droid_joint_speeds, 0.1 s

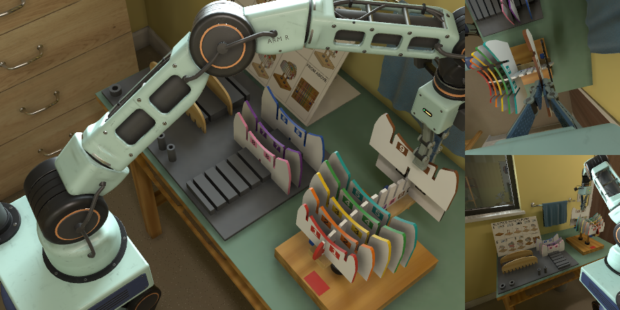R joints 7 47 -39 57 27 84 51, 588 -267 335, 0 0 -100, 100 -1 0, 5. Torso joints 377. Base. Camera -65 -584 1195, 36 49 -80, 80 -60 -1

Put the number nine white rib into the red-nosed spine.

[0.00, 0.02, 0.02, 0.09, 0.01, -0.10, -0.03, 1.00, 0.000, 0.000, 0.000, 0.00]
